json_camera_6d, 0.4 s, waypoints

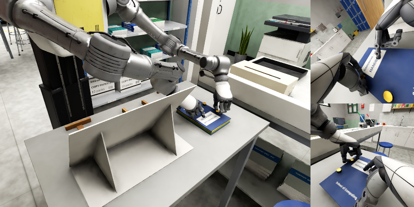R 175 34 927, 26 48 84, 81 37 -46, 75, tips 8 -13 132, 16 110 135, 7 47 81, -11 43 72. L 301 43 942, -3 85 53, -13 -53 84, 3, tips 17 -36 122, 19 -63 123, 7 -47 77, -11 -44 68. Base. Camera 565, 4 -84 -55
{"right": {"position": [0.175, 0.034, 0.927], "rotation": [0.529, -0.796, 0.293, 0.809, 0.368, -0.459], "gripper": 0.075, "thumb": [0.008, -0.013, 0.132], "index": [0.016, 0.110, 0.135], "middle": [0.007, 0.047, 0.081], "ring": [-0.011, 0.043, 0.072]}, "left": {"position": [0.301, 0.043, 0.942], "rotation": [-0.991, 0.048, -0.126, -0.133, -0.525, 0.841], "gripper": 0.003, "thumb": [0.017, -0.036, 0.122], "index": [0.019, -0.063, 0.123], "middle": [0.007, -0.047, 0.077], "ring": [-0.011, -0.044, 0.068]}, "base": [0.000, 0.000, 0.000]}

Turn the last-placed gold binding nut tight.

{"right": {"position": [0.174, 0.045, 0.934], "rotation": [0.533, -0.794, 0.293, 0.809, 0.375, -0.453], "gripper": 0.060, "thumb": [0.009, -0.006, 0.134], "index": [0.013, 0.097, 0.137], "middle": [0.006, 0.047, 0.081], "ring": [-0.010, 0.043, 0.071]}, "left": {"position": [0.304, 0.043, 0.940], "rotation": [-0.994, -0.089, 0.064, 0.101, -0.508, 0.855], "gripper": 0.007, "thumb": [0.016, -0.033, 0.123], "index": [0.019, -0.064, 0.124], "middle": [0.007, -0.047, 0.080], "ring": [-0.011, -0.044, 0.071]}, "base": [0.000, 0.000, 0.000]}
